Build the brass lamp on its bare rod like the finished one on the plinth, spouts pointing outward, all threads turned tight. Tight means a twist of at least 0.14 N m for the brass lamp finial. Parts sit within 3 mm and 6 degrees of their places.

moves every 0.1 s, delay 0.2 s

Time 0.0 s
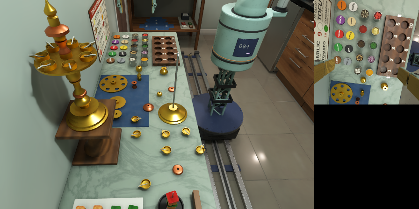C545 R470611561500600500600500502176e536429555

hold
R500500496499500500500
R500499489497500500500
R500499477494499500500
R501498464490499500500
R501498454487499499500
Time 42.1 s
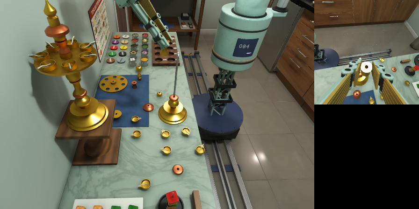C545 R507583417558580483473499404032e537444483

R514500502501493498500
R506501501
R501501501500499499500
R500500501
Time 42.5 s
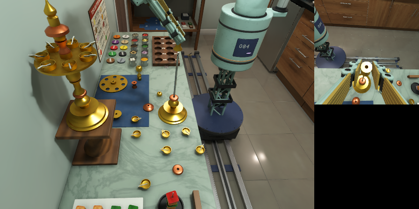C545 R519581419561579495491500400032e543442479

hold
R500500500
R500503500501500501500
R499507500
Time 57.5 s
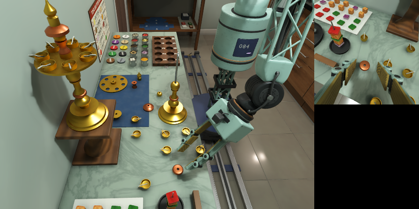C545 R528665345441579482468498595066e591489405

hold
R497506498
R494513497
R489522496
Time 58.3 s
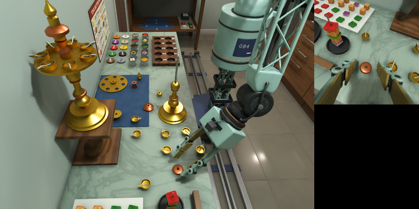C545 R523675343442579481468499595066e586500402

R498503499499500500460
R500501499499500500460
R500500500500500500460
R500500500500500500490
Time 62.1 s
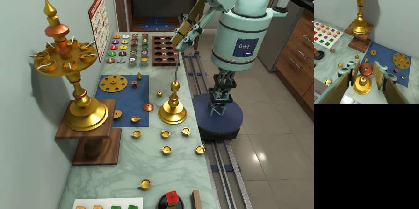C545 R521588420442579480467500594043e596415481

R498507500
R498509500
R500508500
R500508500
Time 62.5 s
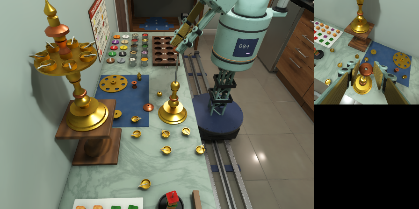C545 R520591419442579480467500594043e594416479

R500510500
R500516500
R500524500
R500536500
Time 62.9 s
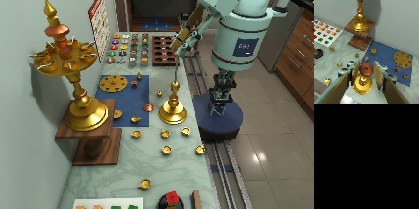C545 R521594419442579480467500594043e593418477

R500545500
R499550500
R500548500
R500538500500500499500
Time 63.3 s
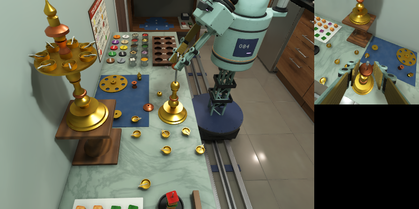C545 R520614419442579480467500595043e582432459

R500527500
R500516501
R500510500500500499517
R500504501
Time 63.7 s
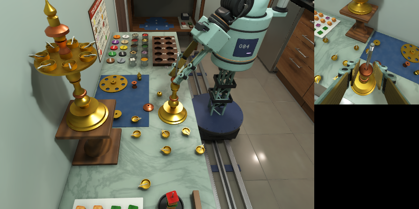C545 R520627419442579480467500595043e576443448

hold
hold
hold
hold
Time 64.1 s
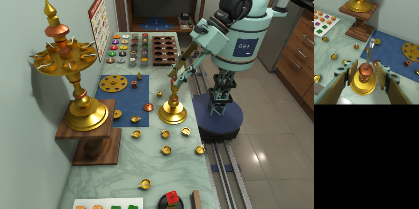C545 R520628420442579479467501594060e575444447

R500500500
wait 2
R506496503
R512492508501500499500
R517489517501501497500
R517489524501501496514
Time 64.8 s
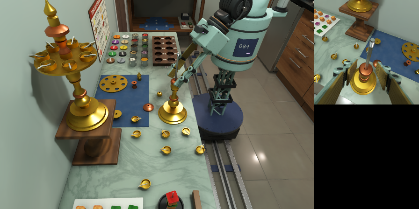C545 R522627421443579480467501594060e577442449

R511492530502502495500
R502496530503503494500
R488501529503504493500
R477504525502504494500
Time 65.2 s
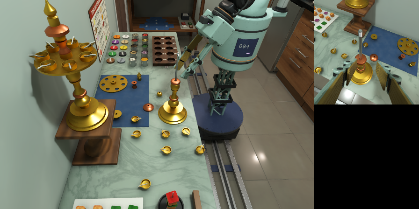C545 R528623431447583482469501595071e578435457

R467507519502504495500
R460511511502503495500
R456516501502502496500
R453519494501501497500
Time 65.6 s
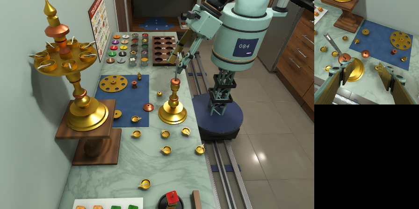C545 R517625441453587487474501597074e565435466

R453522488501500498500
R453522486500498499500
R454524483
R456525481500498501500
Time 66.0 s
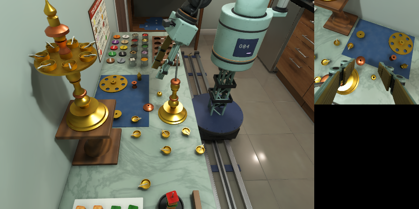C545 R499633439458590489475500597074e554442467

R458525478500497501500
R460525475499497502500
R461526472498498503500
R462526470498498503500
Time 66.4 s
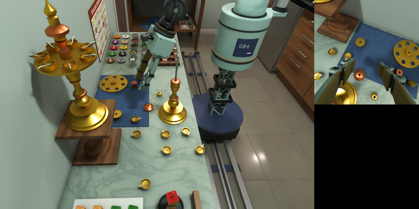C545 R478645430460591489471499596074e537458462

R464525471499497503500
R469524474
R478520481
R487514489498499502500
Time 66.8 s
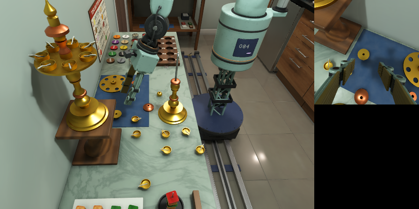C545 R462657418459590487468499595074e529473457

R494506495
R498502497499499502500
hold
hold
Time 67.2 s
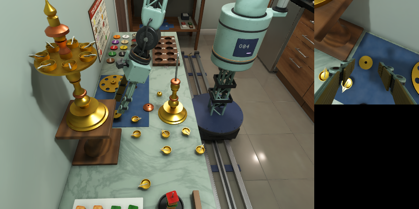C545 R456663414458590486468500595074e526477455

hold
hold
R498506499
R496514498
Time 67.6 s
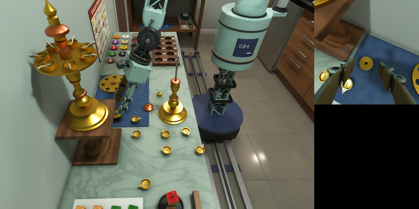C545 R456662414457589485467500594074e526477455

R493523497
R491527496
R492523497
R494516498500500500460
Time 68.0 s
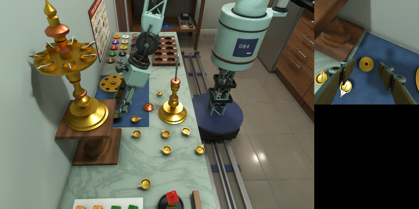C545 R454670413457589486467500594074e522486453

R497507499499500500460
R499504499499500500460
R499501500500500501460
R500500500500500501460
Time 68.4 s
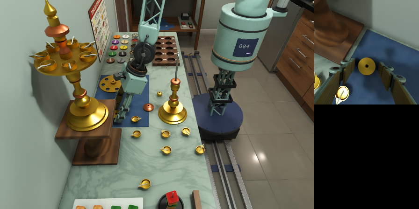C545 R452676412458589485467500595070e520490452

R500500500500500500490
R500500500500500500490
R500500500500500500490
hold
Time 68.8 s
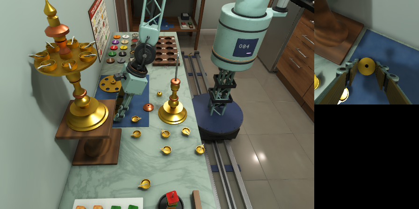C545 R452676412457589485467500595050e520490452

hold
hold
hold
R500492500
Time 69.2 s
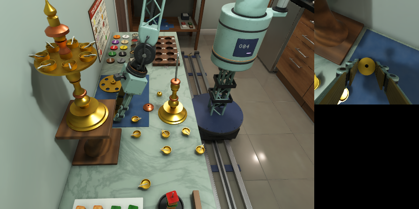C545 R452676412457589485467500595050e520490452

R502483500
R509469501
R515459501500501500500
R522453502
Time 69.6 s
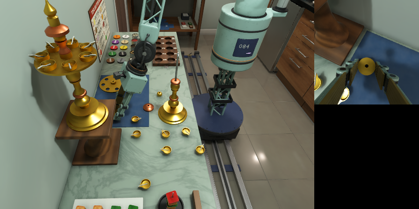C545 R453671412457589485467500595050e523484453

R527453502501502499500
R528454502
R528454503
R528455504
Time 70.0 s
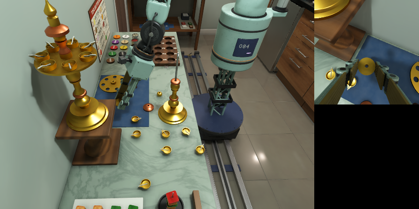C545 R462651413456589485469500595050e535465457

R530455505
R530455505
R531456505501501499500
R532457506
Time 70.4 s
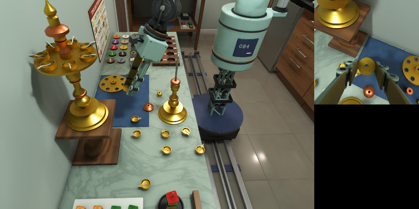C545 R474631414456589486469500595050e550447463

R532457506
R533457507
R532458507501499499500
R532457507
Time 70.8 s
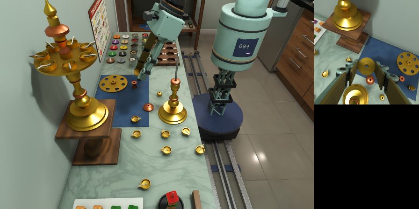C545 R488612416456589486470500595050e566432472

R532458506
R534464505500499499500
R538471504
R541481503
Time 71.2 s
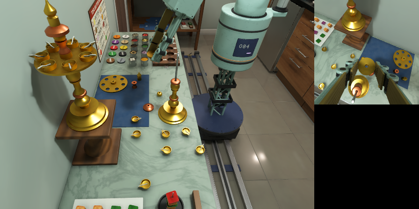C545 R501593418456589486469500595050e582419483

R542490502
R531499500501499499500
R519504501501499499500
R508505501
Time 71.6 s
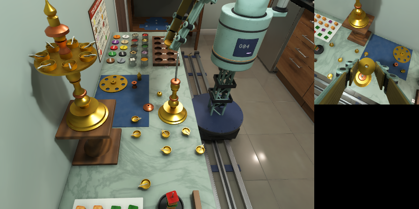C545 R518586420456589485468500595050e594413487

R503502501
hold
hold
R500504500
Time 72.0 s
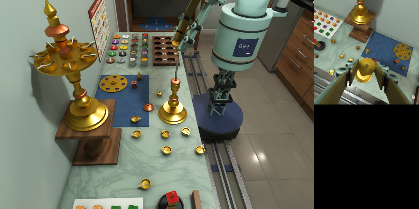C545 R521587420457589485467500594050e594413487

R500507500
R500509499
R501508500
R500507500
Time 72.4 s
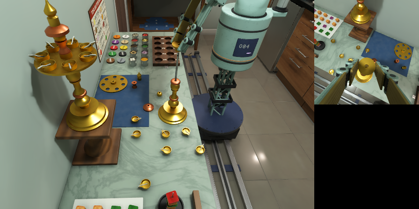C545 R521589420457589485467500594050e593414485

R500508500
R500515500
R500522500
R500531500
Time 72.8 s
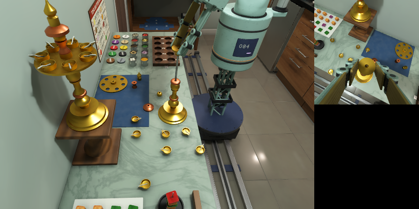C545 R521593420457589485467500594050e590417481

R501536500
R500542500
R500543500
R501536500
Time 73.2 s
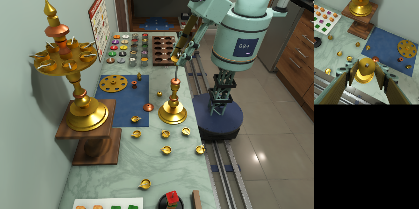C545 R521605420457589485467500594050e585423473

R500527500
R501517500
R500511500500500499518
R500504501
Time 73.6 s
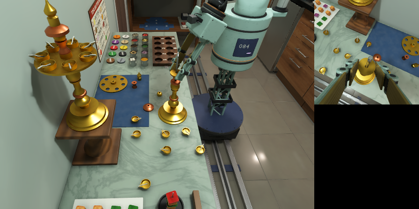C545 R521622420457589485467500594050e576434459

R500501500
R500501500
hold
hold
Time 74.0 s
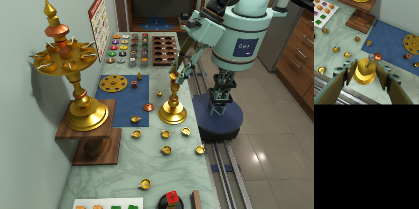C545 R521624420457589485467500594067e575435459

hold
hold
R506495503
R512489507500501501500
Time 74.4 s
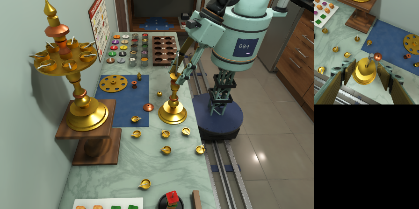C545 R521624420458589485467500594068e575435459

R518481513500503501500
R520479519500504501486
R513483524500506501500
R503491527500508500500
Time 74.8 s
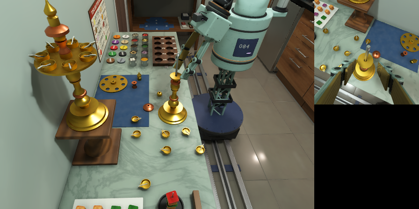C545 R527618424456589486470500595068e580431462

R489502531501509500500
R478510536501511500500
R468517535501512500500
R462521533501513501500
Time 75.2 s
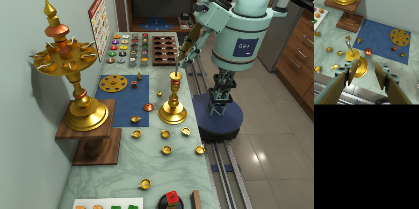C545 R527616436454588491481501598054e582426468

R457523527501514502500
R454523521501514503500
R452524517501514504500
R451523514501514504500
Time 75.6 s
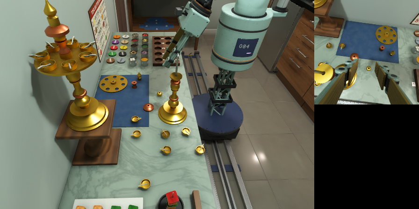C545 R507626450453588501503501600054e563436467

R451523514501513504500
R452525516501512505500
R453525517501512505500
R453525516501512505500
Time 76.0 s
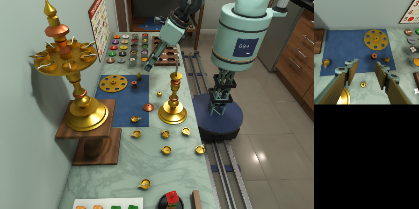C545 R486637458450586512523500597054e546448465

R452525516502512505500
R452525516502512505500
R453525516502512505500
R453525516502511506500
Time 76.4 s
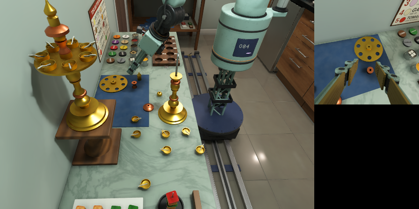C545 R466648465450583523541499591054e531463464

R456525515502510505500
R461523514501509505500
R471519511501506504500
R483514506
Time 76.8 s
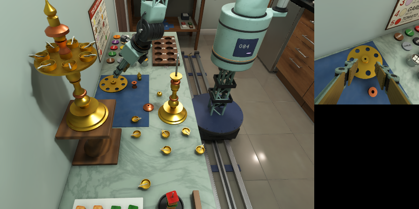C545 R447659472451580534555499583054e518478465

R493507502500500502500
hold
hold
hold
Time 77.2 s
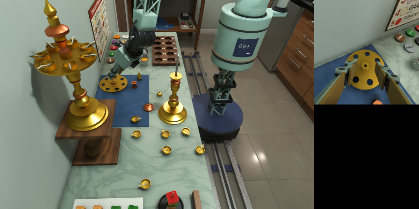C545 R442663474450579535557499582054e514483465

R497506501
R494513503
R490522506
R489526507
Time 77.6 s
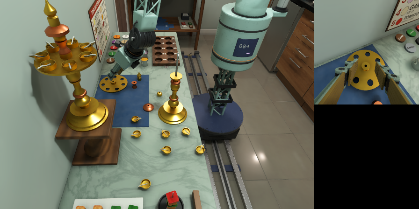C545 R442664475450579535557500582054e514484465

R491522506
R494515503500499501460
R496507502499500501460
R498504501499500500460
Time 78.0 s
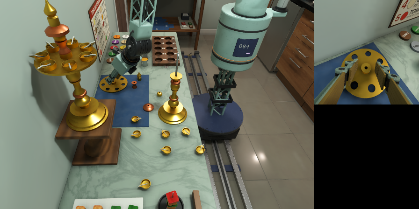C545 R437674477450579536557499582054e508494465

R499501501500499500460
R500500500500500500464
hold
hold
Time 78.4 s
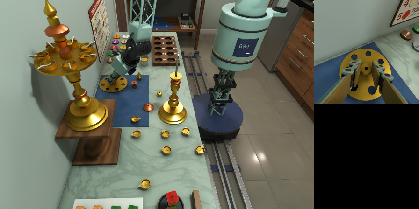C545 R437675478449579535557500582031e507495466

hold
hold
R501492499
R503483498
R508468493
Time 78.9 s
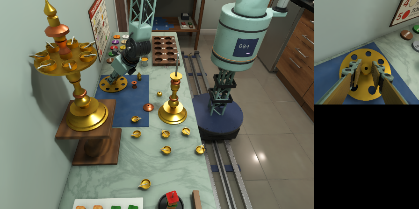C545 R437675478450579535557500582031e507495466

R514455488
R521450483
R526452480
R528455479
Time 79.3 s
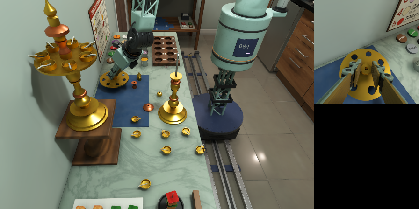C545 R441661474450579535557500582031e513485466

R529456479
R530456480
R529457480
R530457479
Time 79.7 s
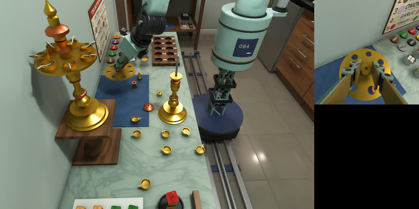C545 R455641464450579535557500582031e531464463

R531457479
R531457479
R531458479
R531458479
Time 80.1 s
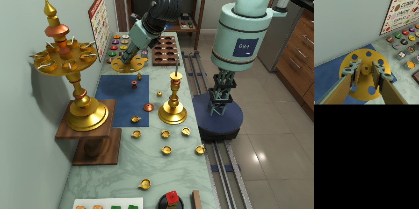C545 R468623456450579535557500582031e547450462

R531457479
R530458478
R531458478
R532459478
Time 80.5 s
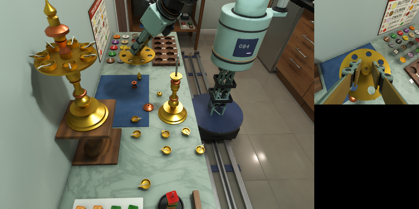C545 R481606447450579535557500582031e563438464

R533460478
R534463476
R536467474
R540475472
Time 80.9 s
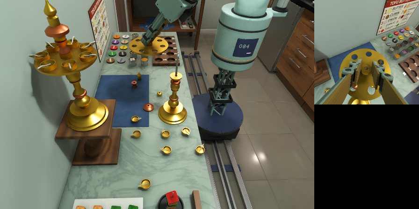C545 R495590437450579535557500582031e578429466

R542484470
R541494470
R538502472
R528506480
